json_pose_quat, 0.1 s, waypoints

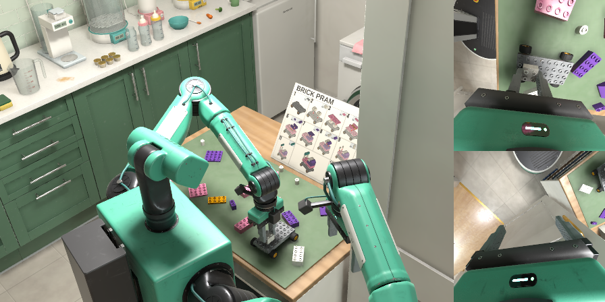R 363 -293 352, 0 0 -100, 30 96 0, 110. L 418 91 69, 0 -1 -100, 98 19 0, 30. Base. Camera -309 -966 1314, 41 70 -58, 83 -55 -8
{"right": {"position": [0.363, -0.293, 0.352], "rotation": [0.000, 0.150, 0.989, 0.000], "gripper": 0.110}, "left": {"position": [0.418, 0.091, 0.069], "rotation": [0.003, 0.637, 0.771, -0.003], "gripper": 0.030}, "base": [0.000, 0.000, 0.000]}

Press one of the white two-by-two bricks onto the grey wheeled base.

{"right": {"position": [0.364, -0.293, 0.352], "rotation": [-0.001, 0.150, 0.989, 0.001]}, "left": {"position": [0.419, 0.090, 0.069], "rotation": [0.003, 0.633, 0.774, -0.007], "gripper": 0.000}}
